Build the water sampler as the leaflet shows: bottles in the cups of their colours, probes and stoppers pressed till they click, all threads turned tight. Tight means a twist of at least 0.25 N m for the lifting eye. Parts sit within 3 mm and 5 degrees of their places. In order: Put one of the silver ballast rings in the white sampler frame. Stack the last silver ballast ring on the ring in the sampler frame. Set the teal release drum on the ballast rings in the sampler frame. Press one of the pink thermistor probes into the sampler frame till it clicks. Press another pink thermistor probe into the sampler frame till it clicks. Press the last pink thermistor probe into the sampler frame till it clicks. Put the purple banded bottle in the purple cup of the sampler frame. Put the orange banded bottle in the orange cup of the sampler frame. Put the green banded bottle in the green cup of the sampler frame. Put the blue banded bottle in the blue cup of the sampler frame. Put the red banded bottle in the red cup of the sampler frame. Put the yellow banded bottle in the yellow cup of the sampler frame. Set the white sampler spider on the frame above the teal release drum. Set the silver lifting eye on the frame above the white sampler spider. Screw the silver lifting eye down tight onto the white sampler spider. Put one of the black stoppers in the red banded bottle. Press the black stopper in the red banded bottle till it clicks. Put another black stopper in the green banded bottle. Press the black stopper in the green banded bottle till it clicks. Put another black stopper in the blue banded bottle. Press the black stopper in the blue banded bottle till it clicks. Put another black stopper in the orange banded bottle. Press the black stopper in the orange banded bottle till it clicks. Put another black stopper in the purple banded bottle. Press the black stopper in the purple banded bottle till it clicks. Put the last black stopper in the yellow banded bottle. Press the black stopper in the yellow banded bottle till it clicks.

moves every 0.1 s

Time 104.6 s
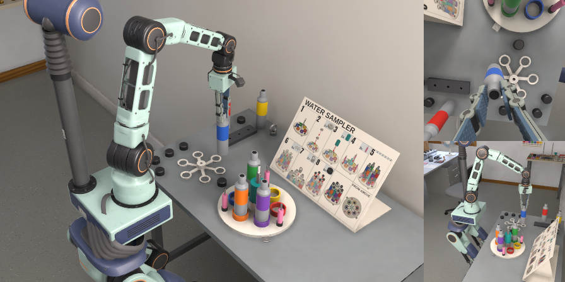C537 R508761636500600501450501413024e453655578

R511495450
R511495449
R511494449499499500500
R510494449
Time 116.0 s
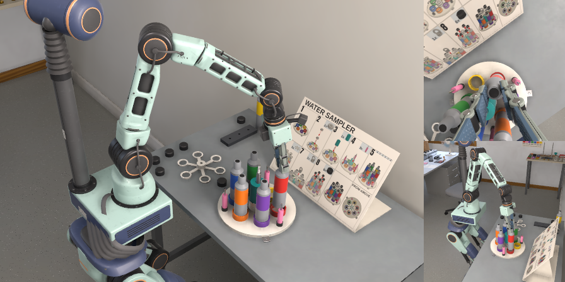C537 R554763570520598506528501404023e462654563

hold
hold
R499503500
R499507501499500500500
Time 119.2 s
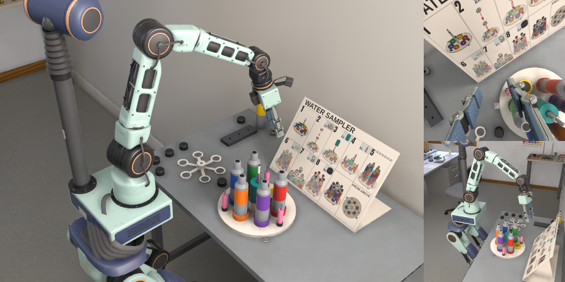C537 R552757616529595509531499405049e459655571

R498500556502498496500
R499500556502499496500
R498500556502499495500e501508526
R498500555502498495500
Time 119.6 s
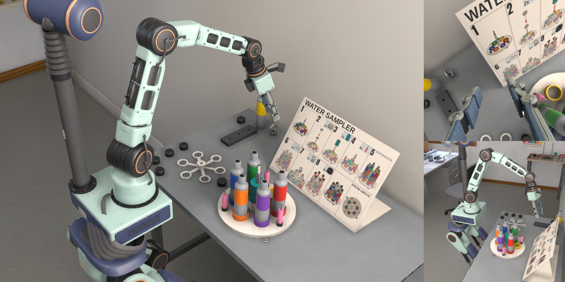C537 R551757640534593511533499405049e461658582

R498499555502498496500
R499499555502499496500
R498500555502499496500
R498500555502498496500
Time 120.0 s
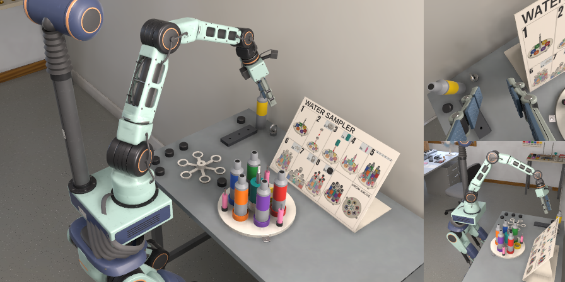C537 R550757664539591513534499406049e462663594

R498500555502498496500
R498501555502499496500
R498501555502499496500
R499503552502499497500
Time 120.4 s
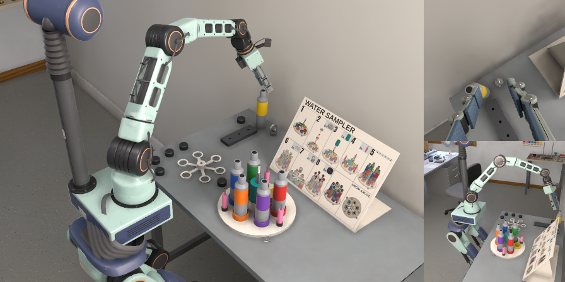C537 R549757688544589516536499407049e463673608

R499508548502499497500
R499514536
R498518522501499498500
R500515509
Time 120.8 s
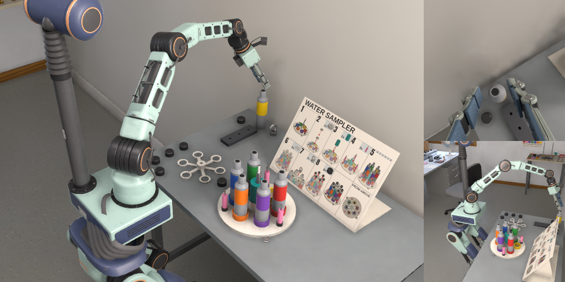C537 R548764701546587517537499407049e465684619

R501507503
hold
hold
hold
hold
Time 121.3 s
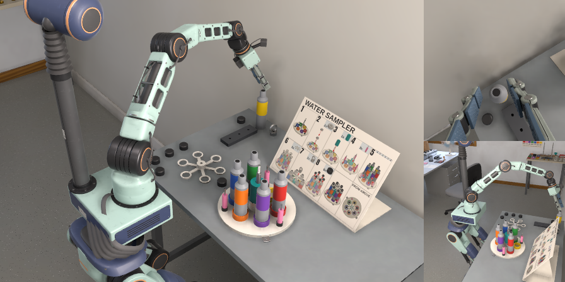C537 R548764702546587518537499407049e465684619

R499507499501500500500
R498514499
R499519500
R500520500
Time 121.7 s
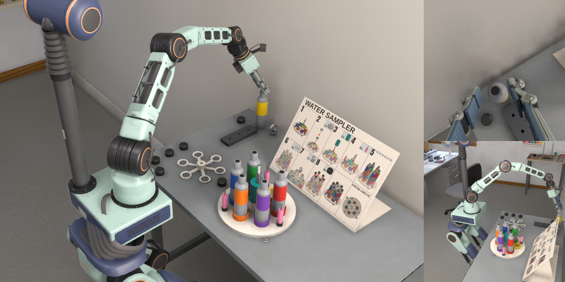C537 R548771701546587518537500407049e465685620

R500518500
R499514500
hold
R500503500
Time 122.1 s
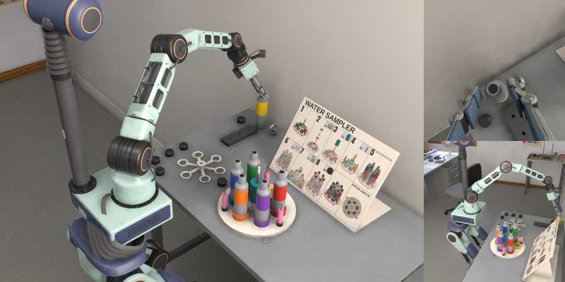C537 R547775701546587518537500407049e465686621

hold
R500500500500500500460
R500500500500500500460
R500500500500500500460
R500500500500500500462
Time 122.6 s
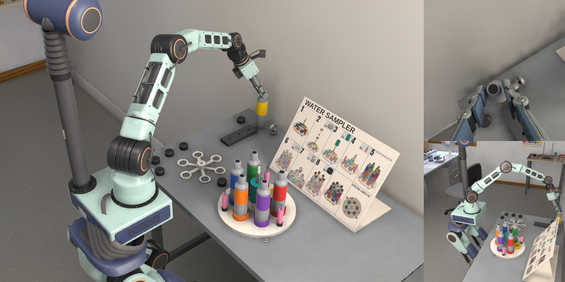C537 R548776701546587518537500407025e465687621

hold
hold
hold
hold
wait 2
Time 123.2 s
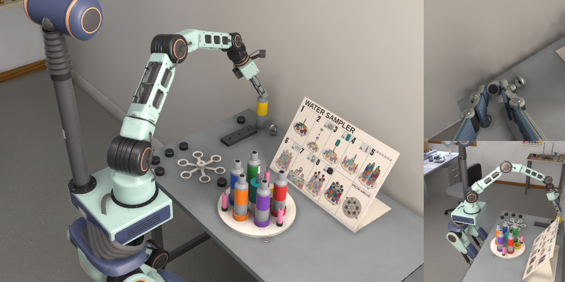C537 R548776701546587518537500407023e465686621

R500488499
R500475498
R500462492
R501457484
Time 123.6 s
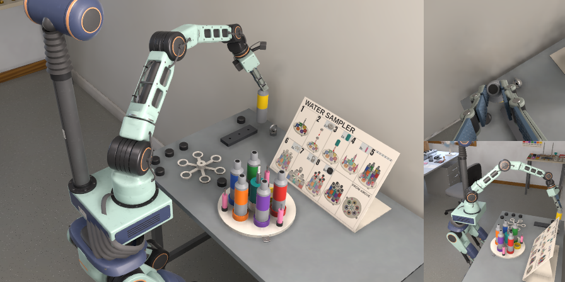C537 R548764699546587518537500407023e464683618

R501456473500499500500
R500462464
R501470456
R501477452
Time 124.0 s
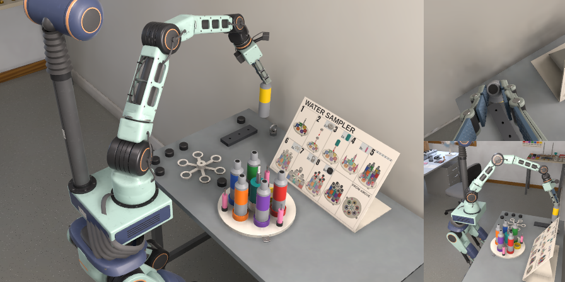C537 R548749683546587519538500408023e461670605

R501483448
R500488447
R500493446499499500500
R501495446
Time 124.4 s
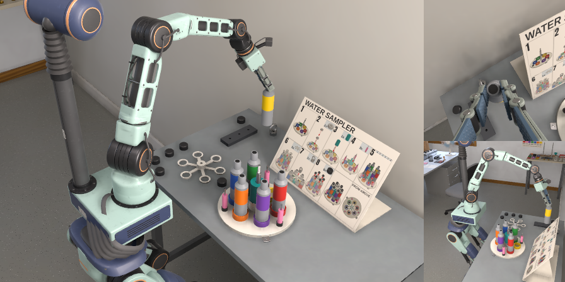C537 R549744660546586520539500408023e456659588

R501497446
R500499446
R500500446
R500499446
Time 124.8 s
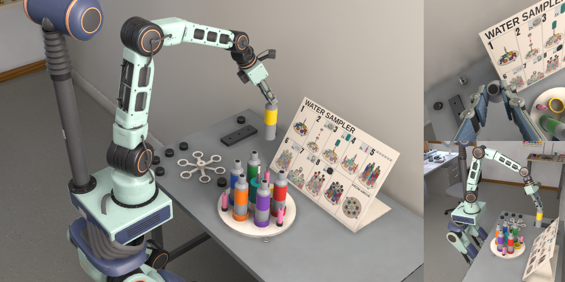C537 R549743636546586520539500408023e452653572

R501499447
R501500445
R501500446499499500500
R500500445
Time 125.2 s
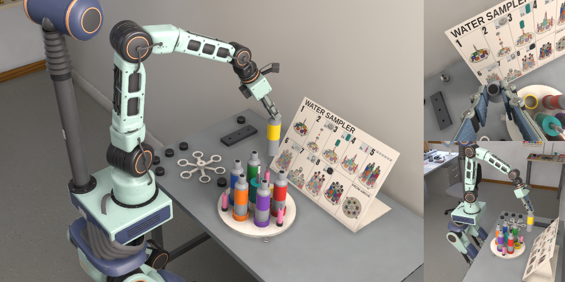C537 R550743616546587520540500408023e446651559

R500502445
R500506448
R501513457
R500520466500500501500
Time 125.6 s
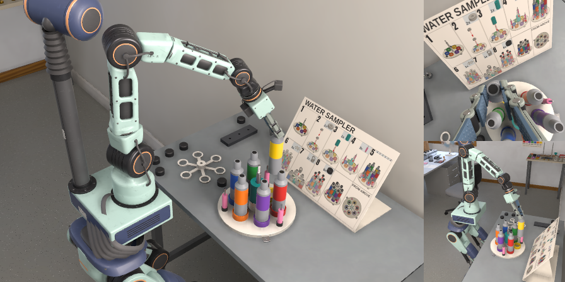C537 R550747592546586520540500408023e442650551

R500529481
R500534493
R500532499
R500524500
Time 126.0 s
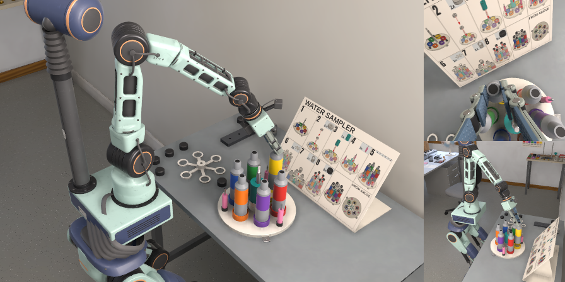C537 R550761588545587520540500408023e446651556

R500513499
hold
hold
hold
R499503501
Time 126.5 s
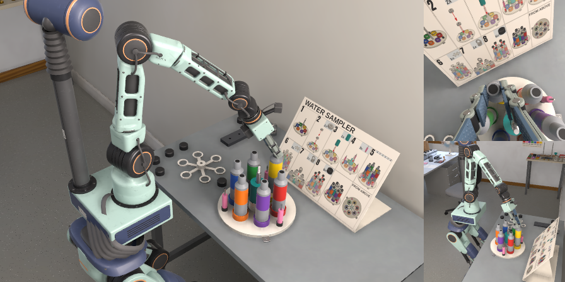C537 R550763588545587520540500408023e448651558

R499507500
R499509500
R500509500
R500511500
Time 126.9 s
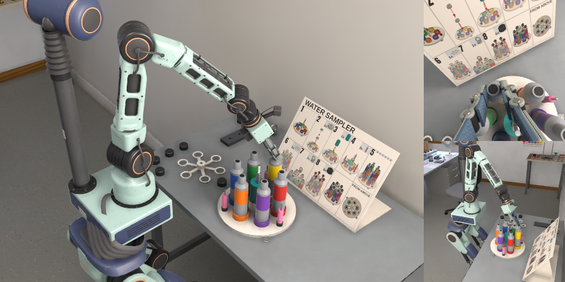C537 R550766588545587520540500408023e450651559

R500512500
R500511500
R500509500
R500506499
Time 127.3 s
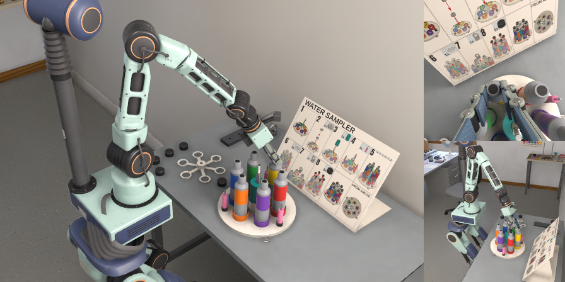C537 R550771588545587520540500408023e453652562

R499502500
hold
hold
R500500500500500500513
